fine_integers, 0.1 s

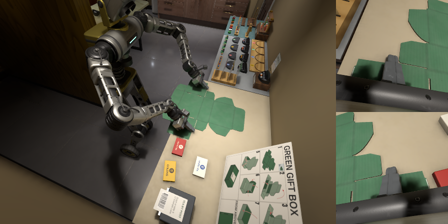R 526 -212 837, 75 -5 -66, -7 -100 0, 0. L 550 171 837, 75 -5 -66, -7 -100 0, 0. Base. Camera 524 -701 1574, -18 60 -78, 95 31 2
52591,-21198,83674,28321,-970,12903,0,55013,17134,83686,28352,-936,12885,0,0,0,0

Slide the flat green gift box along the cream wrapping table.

52609,-21635,84291,28521,-883,12672,13,54535,16361,84997,28390,-1055,12692,1700,-2,1,2
